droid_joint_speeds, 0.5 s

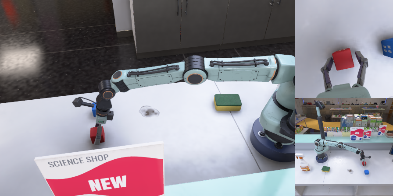R joints -33 84 -10 27 -20 49 6, 505 344 26, 22 22 -95, 71 -71 0, 64. Camera -35 697 721, 49 -57 -66, -79 -61 -5

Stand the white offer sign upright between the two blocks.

[-0.19, -0.75, -0.21, 0.98, -0.11, -0.32, 0.01, 0.30]
